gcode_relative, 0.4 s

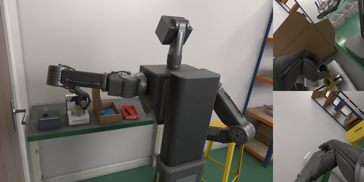R 289 -261 89, 96 28 5, 28 -96 4, 81, tips 13 -10 103, 18 89 104, 3 90 105, -11 90 102, -24 88 86. L 485 326 108, 0 1 -100, -9 100 1, 22, tips 15 -21 104, 21 -57 105, 6 -56 105, -8 -35 48, -18 -35 43. Base. Camera -691 529 653, 85 -40 -34, -40 -91 8

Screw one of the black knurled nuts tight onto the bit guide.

T1 G91 G1 X-0.6 Y0.3 Z0.3
T2 G91 G1 X-1.2 Y0.2 Z0.9 A0.1 B0.2 C41.4 S26.5
T2 M100 (thumb) -2.1 1.5 0.3
T2 M100 (index) -1.2 -0.4 0.7
T2 M100 (ring) 0.3 1.6 2.7
T2 M100 (little) -0.6 1.3 4.7
